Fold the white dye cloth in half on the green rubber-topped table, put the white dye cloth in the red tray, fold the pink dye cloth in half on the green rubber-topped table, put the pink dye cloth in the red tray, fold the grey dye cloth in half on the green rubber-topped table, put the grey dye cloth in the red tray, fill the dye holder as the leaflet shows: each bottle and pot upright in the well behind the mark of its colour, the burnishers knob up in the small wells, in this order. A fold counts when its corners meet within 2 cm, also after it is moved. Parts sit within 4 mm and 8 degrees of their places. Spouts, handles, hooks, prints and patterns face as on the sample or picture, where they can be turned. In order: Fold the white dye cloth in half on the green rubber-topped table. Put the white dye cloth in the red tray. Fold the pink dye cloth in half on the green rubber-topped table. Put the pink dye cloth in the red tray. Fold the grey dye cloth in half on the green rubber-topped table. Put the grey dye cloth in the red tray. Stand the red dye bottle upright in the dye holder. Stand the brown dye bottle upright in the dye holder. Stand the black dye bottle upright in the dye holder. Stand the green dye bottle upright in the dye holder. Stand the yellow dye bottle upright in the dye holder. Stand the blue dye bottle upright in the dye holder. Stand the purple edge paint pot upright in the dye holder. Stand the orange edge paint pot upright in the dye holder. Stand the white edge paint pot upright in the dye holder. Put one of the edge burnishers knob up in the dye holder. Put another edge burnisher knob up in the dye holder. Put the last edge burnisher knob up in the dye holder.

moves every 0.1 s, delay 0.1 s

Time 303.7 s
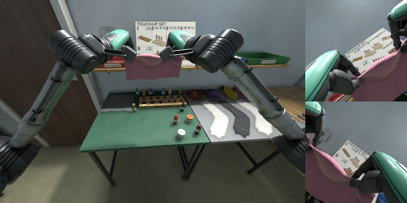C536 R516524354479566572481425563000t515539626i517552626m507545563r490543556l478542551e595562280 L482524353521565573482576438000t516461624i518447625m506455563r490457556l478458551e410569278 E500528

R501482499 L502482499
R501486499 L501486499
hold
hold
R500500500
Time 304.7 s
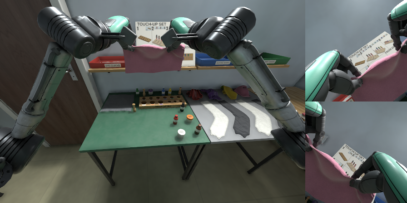C536 R517518354479565573481424562000t515539626i517552626m507545563r490543556l478542551e594559281 L482518353521564574482577438000t516461624i518447625m506455563r490457556l478458551e412566280 E500528

B508511501
B515520502
B521528503
B526535505
B530540505
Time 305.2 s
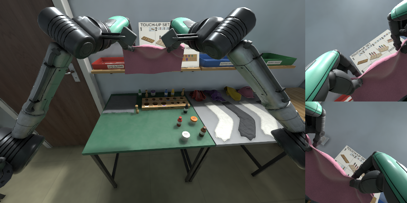C536 R509515358479565573482424562000t515539626i517552626m507545563r490543556l478542551e584557287 L475515357520564574482577438000t516461624i518447625m506455563r490457556l478458551e401564286 E500528

B534544506
B536548506
B538550506
B538551506
B538551507
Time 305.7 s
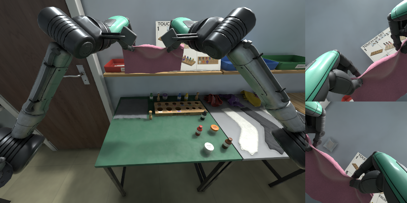C536 R509515361479565573481424562000t515539626i517552626m507545563r490543556l478542551e584556290 L475515359520564574482577438000t516461624i518447625m506455563r490457556l478458551e401563289 E500528

B536549507
B534545506
B531541505
B527535504
B521528503
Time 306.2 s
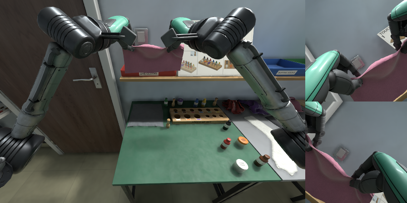C536 R513516360480565573482424562000t515539626i517552626m507545563r490543556l478542551e589558288 L479516360521564574482577438000t516461624i518447625m506455563r490457556l478458551e406564289 E500528

B515521503
B510513502
hold
hold
R504499498500500501500
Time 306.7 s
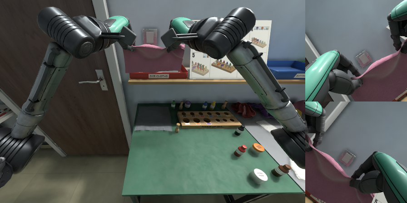C536 R516514357479565573482424562000t515539626i517552626m507545563r490543556l478542551e594555283 L482514356521564574482577438000t516461624i518447625m506455563r490457556l478458551e412562283 E500528

hold
R498500500
hold
hold
hold
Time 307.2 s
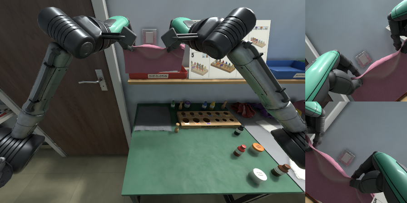C536 R516514357479565573482424562000t515539626i517552626m507545563r490543556l478542551e594555284 L482514356521564574482577438000t516461624i518447625m506455563r490457556l478458551e411562283 E500528

hold
hold
hold
hold
hold
